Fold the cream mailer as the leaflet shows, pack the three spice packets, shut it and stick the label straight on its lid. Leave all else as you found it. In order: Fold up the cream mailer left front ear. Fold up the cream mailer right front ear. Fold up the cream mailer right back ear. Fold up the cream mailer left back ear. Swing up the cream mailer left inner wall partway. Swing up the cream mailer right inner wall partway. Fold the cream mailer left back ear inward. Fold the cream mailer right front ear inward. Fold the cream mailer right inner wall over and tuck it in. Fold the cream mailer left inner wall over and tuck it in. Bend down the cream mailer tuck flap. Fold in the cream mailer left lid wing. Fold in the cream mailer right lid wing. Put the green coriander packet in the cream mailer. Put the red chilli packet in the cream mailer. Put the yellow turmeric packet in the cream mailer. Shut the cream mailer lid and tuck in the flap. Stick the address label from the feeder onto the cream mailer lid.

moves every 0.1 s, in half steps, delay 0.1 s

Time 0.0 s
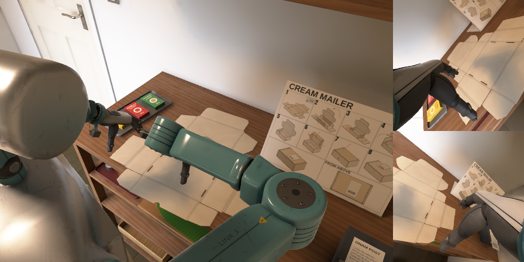C542 R496656384500600500576500565096t515488623i521606624m504606625e532605318 L434675433500600500424500435096t515512623i521394624m504394625e351656403

hold
R500498500 L500498500
Re502504502 Le502506506
R500500500e502510504 L500500500e504512512
R500502500e502510504 L500502502e504514512
Re502504502
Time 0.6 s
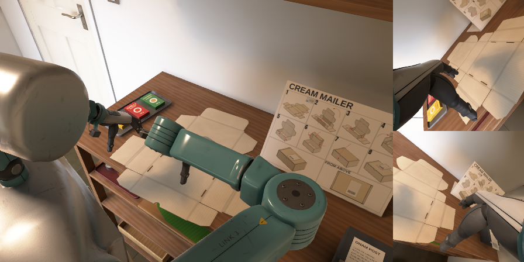C542 R496656384500600500576500565096t515488623i521606624m504606625e532607319 L434675433500600500424500435096t515512623i521394624m504394625e351658405

hold
hold
hold
hold
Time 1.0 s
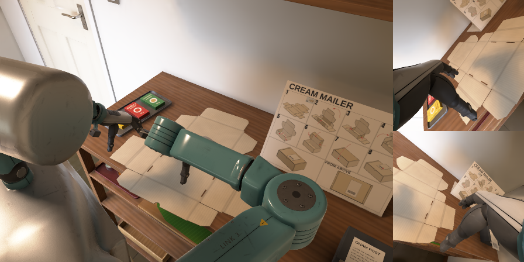C542 R496655384500600500576500565096t515488623i521606624m504606625e532607319 L434675433500600500424500435096t515512623i521394624m504394625e351658405

B500501503
B501503513
B501506530
B501509546
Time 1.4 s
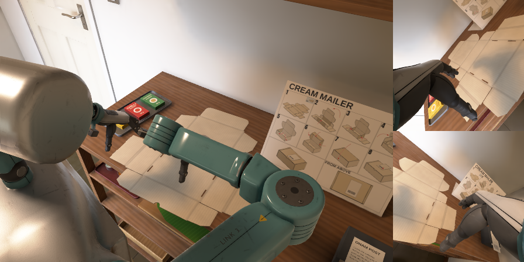C542 R493656388500600500573500568096t515488623i521606624m504606625e531607325 L429675434500600500427500432096t515512623i521394624m504394625e347658403

B502511558
B502513563
B502513563
B502512558
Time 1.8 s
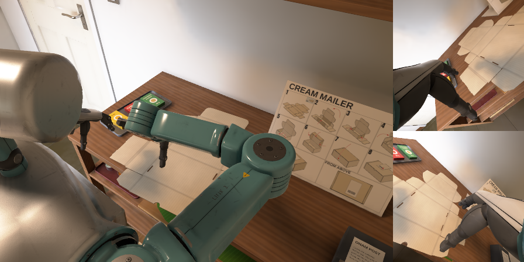C542 R475656404500600500559500580096t515488623i521606624m504606625e524607349 L403675438500600500441500420096t515512623i521394624m504394625e328658392

B501509548
B501506532
B500503515
hold
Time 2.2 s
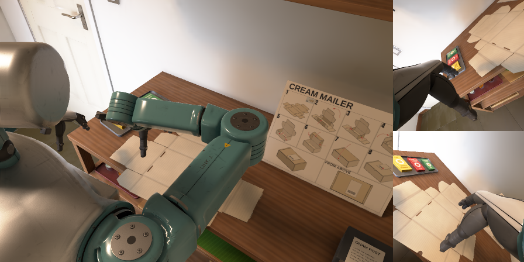C542 R463656412500600500551500586096t515488623i521606624m504606625e518607362 L388675438500600500449500414096t515512623i521394624m504394625e319658384

L502500500
hold
hold
hold
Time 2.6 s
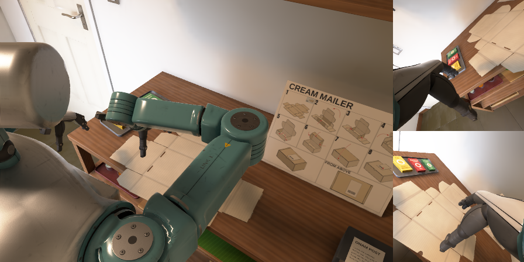C542 R463656412500600500551500586096t515488623i521606624m504606625e519607362 L388675438500600500449500414096t515512623i521394624m504394625e319658384

hold
Li499500500m500513500
Li496500500m500539491
Li495500500m501556468
Li495500500m502546454
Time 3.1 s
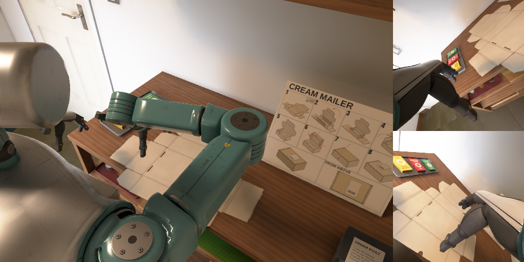C542 R463656412500600500551500586096t515488623i521606624m504606625e519607362 L388675438500600500449500414083t515512623i518394624m504434614e319658384

Lm502522460
hold
Li500499500
hold
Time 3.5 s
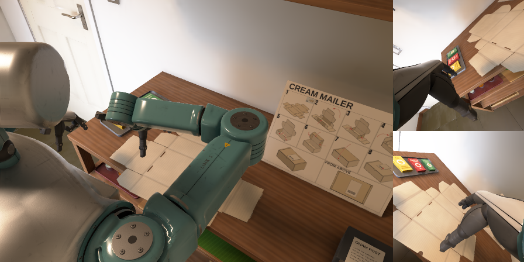C542 R463656412500600500551500586096t515488623i521606624m504606625e519607362 L388675438500600500449500414072t515512623i515394624m506456575e319658384

hold
hold
Ri498500500m500487500
Ri496500500m500461491
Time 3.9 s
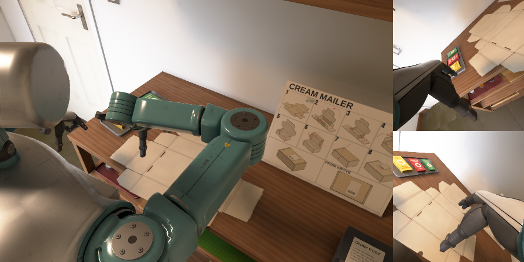C542 R463656412500600500551500586096t515488623i521606624m504603625e519607362 L388675438500600500449500414072t515512623i515395624m506456574e319658384

Ri495500500m501444468
Rm502454454
Ri498500500m502478460
hold
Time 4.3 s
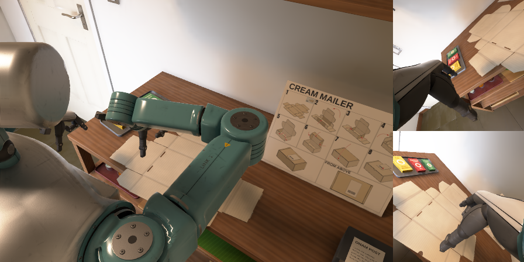C542 R463656412500600500551500586071t515488623i516604624m506544581e519607362 L388675438500600500449500414072t515512623i515395624m506456574e319658384

hold
hold
hold
R500504498498502504500
R498510494496508508500e504500498
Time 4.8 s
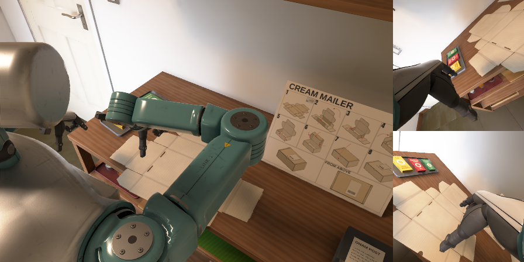C542 R463656412499600500551501586072t515488623i516605624m506544574e519607362 L388675438500600500449500414072t515512623i515395624m506456574e319658384

R498520488492514516500e508498494
R496526482490520524500e512500490
R494534474486528530500e516502488
R492538468480536536500e518502486
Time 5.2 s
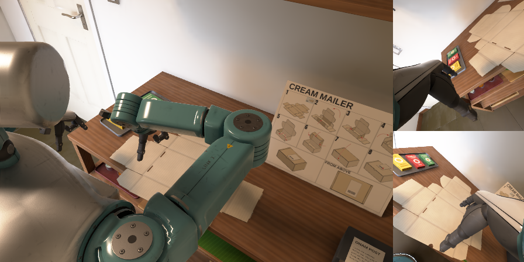C542 R462661408483598494562516577072t515488623i516605624m506544574e521607360 L388675438500600500449500414072t515512623i515395624m506456574e319658384

R490540464476546542500e522502482
R488538460472558548500e524502478
R488538454466568550500e528506474
R486532454460580552500e526504474
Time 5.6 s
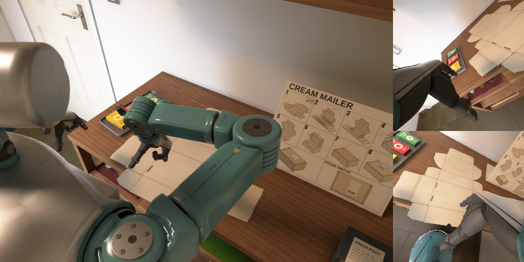C542 R458669399448585489575551542072t515488623i516606624m506544574e526608356 L388675438500600500449500414072t515512623i515395624m506456574e319658384

R484526456454590550500e528504472
R486518460448600550500e530502468
R488512464442610548500e532500464
R492506472434616544500e530506462
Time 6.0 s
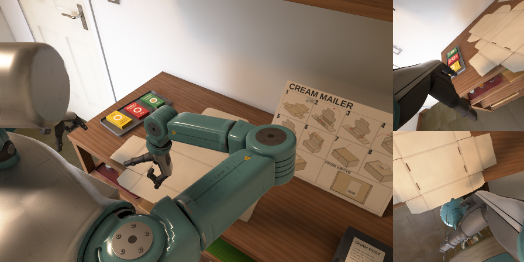C542 R454672391420559513553578467072t515488623i516606624m506544574e532609349 L388675438500600500449500414072t515512623i515395624m506456574e319658384

R496500482428620542500e528506462
R504498492420622540500e528504460
R510496500414624538500e526504460
R518496508410622538500e524504460
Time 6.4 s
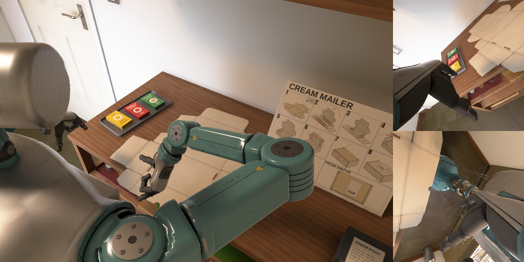C542 R455672391434556550474545415072t515488623i516606624m506544574e538609341 L388675438500600500449500414072t515512623i515395624m506456574e319658384

R526498512408618538500e522506460
R534498518408614540500e522506456
R538500520410608540500e520506458
R544506522414602540500e518504460
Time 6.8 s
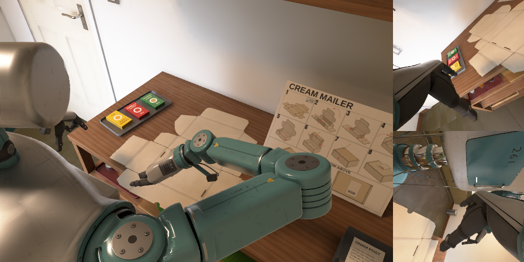C542 R462672394460577551411480460072t515488623i516606624m506544574e543610332 L388675438500600500449500414072t515512623i515395624m506456574e319658384

R548508522420594540500
R550510520426586540500
R548512516434578538500
R546514514442568534500
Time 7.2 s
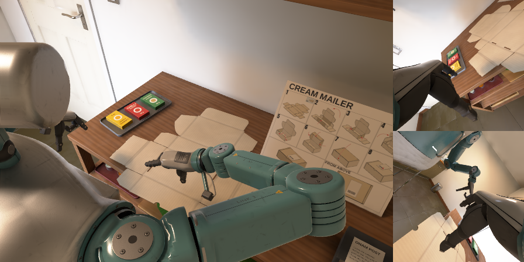C542 R473675398462588528420454538072t515488623i516606624m506544574e546611324 L388675438500600500449500414072t515512623i515395624m506456574e319658384

R542512512452558530500
R538512510462548524500
R530510506472538518500
R520506502482526512500
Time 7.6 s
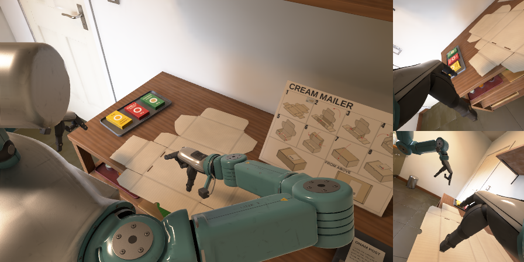C542 R480677399454587517449458576072t515488623i516606624m506544574e547611320 L388675438500600500449500414072t515512623i515395624m506456574e319658384

R510504500490514508500
hold
hold
hold
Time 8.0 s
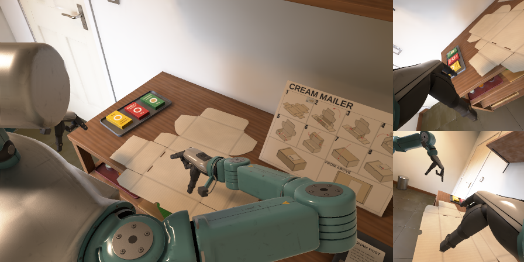C542 R482678399452586516456460580072t515488623i516606624m506544574e547611319 L388675438500600500449500414072t515512623i515395624m506456574e319658384

R498500504502500498500
R496498514504502496500
R490498528510504494500
R486496544516508492500
R482496558520514488500
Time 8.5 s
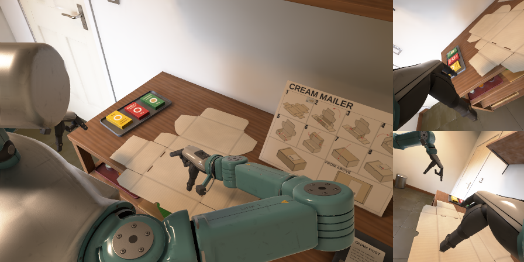C542 R480678404455587522456457579072t515488623i516606624m506544574e546614322 L388675438500600500449500414072t515512623i515395624m506456574e319658384

R480496566522518486500
R482498568520522482500e480562522
R488500566516526480500e476572520
R492508556508528478500e470580518
